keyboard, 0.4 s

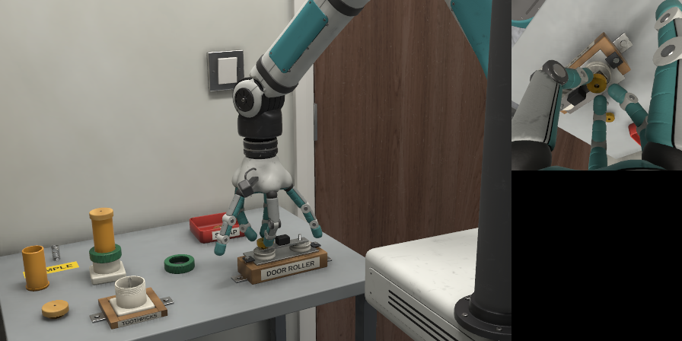R 0 424 1082, 0 100 0, -35 1 94, 27, tips 0 -21 146, 92 -30 144, 15 15 146, -9 20 146, -92 -30 144. Base. Camera 499, -1 27 96, 100 3 0

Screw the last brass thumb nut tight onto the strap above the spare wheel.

> d4 r12 w66 q6 z5 thumb 0 -1 0 index 13 -4 -8 middle -1 1 0 ring -3 -1 0 little -14 -4 -8
